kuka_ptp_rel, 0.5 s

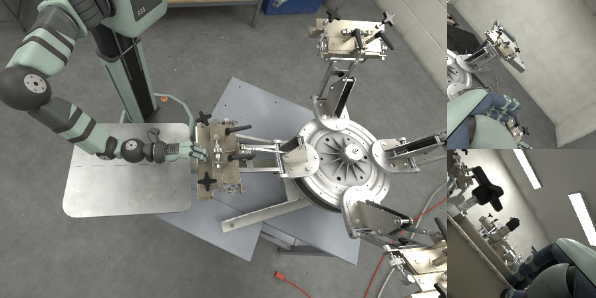R joints 111 64 14 96 -58 -3 -87, 561 -310 84, 68 41 -60, 51 32 80, 4, tips 13 26 104, 18 41 105, 4 43 104, -10 41 103. L joints 143 50 42 106 -17 -24 44, 498 56 402, -25 -97 6, -92 25 30, 81, tips 13 10 103, 18 -89 104, 3 -89 105, -11 -90 102. Torso joints 780. Camera 686 -550 723, -12 41 -90, 85 51 12

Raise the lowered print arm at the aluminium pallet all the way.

R: PTP_REL {A1 18.65, A2 -4.27, A3 -0.20, A4 2.96, A5 16.13, A6 3.02, A7 9.52}
R: GRIP(0.0)
R: SET_ring({ring_x -0.5, ring_y 1.3, ring_z 0.1})
L: PTP_REL {A1 -0.46, A2 -0.24, A3 0.08, A4 -0.65, A5 -0.22, A6 -0.29, A7 0.10}
